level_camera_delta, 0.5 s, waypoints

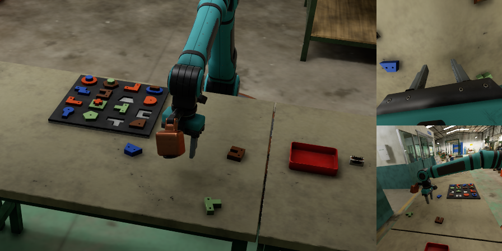R 40 974 1353, 0 100 0, 93 0 -38, 56. Camera 1040, 3 55 84, 100 -6 0

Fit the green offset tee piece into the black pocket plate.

R588515344500444500500
